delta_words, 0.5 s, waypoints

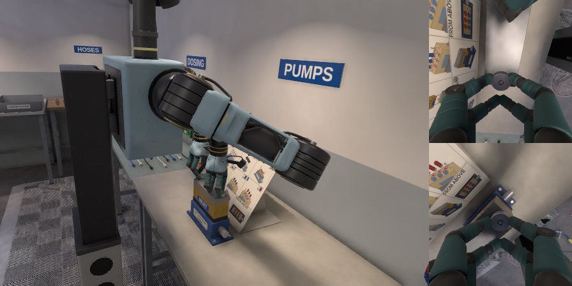R 26 433 776, -1 100 0, -27 0 -96, 22, tips 18 -19 130, 19 19 131, -19 5 125, -19 -5 125. L -29 434 901, 0 100 0, -83 0 -56, 20, tips 20 18 131, 19 -18 130, -19 -5 126, -19 4 125. Base. Camera 1410, 2 32 95, 100 -5 0

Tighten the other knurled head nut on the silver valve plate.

R right 1 up 1 away 1 cw 7 tipright 1 close 15t501530484i496457468m500474480r500525480 L left 3 away 3 cw 1 close 20t500501500i500499500m500499500r500499500 B500500500
